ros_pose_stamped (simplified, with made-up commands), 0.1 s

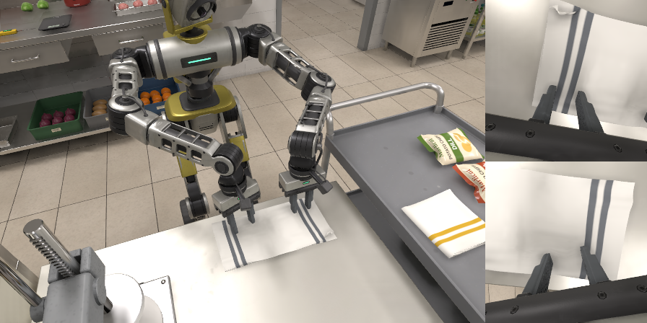R 583 -20 812, 19 6 -98, 30 -96 0, 45. L 583 150 813, 10 0 -99, 0 -100 0, 32. Camera 1061 -130 1498, -71 18 -68, 30 95 -6
right_pose: {position: {x: 0.5828, y: -0.0196, z: 0.8124}, orientation: {x: -0.984, y: -0.149, z: -0.100, w: 0.015}}
right_gripper: {position: 0.0449}
left_pose: {position: {x: 0.5830, y: 0.1503, z: 0.8131}, orientation: {x: 0.999, y: 0.001, z: 0.051, w: 0.001}}
left_gripper: {position: 0.0320}

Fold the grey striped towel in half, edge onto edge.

right_pose: {position: {x: 0.5804, y: -0.0198, z: 0.8085}, orientation: {x: -0.984, y: -0.149, z: -0.096, w: 0.015}}
left_pose: {position: {x: 0.5878, y: 0.1502, z: 0.8319}, orientation: {x: 0.998, y: 0.011, z: 0.060, w: -0.001}}
left_gripper: {position: 0.0220}
